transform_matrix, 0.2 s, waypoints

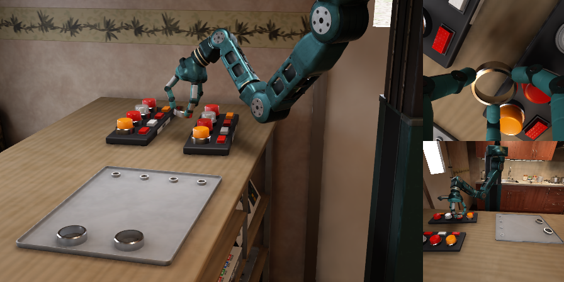R 451 -398 950, 24 -4 -97, -95 17 -25, 51, tips 0 -32 151, 29 17 151, -31 18 152. Base. Camera 390 1317 1405, -1 -95 -31, -100 2 -1
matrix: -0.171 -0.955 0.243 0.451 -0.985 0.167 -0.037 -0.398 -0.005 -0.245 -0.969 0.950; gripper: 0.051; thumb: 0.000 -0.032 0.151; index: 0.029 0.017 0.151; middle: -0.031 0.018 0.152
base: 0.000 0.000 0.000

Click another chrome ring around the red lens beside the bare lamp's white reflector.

matrix: -0.155 -0.983 0.096 0.416 -0.988 0.155 -0.004 -0.401 -0.010 -0.095 -0.995 0.945; gripper: 0.037; thumb: 0.000 0.008 0.129; index: -0.018 -0.010 0.115; middle: 0.017 -0.011 0.113
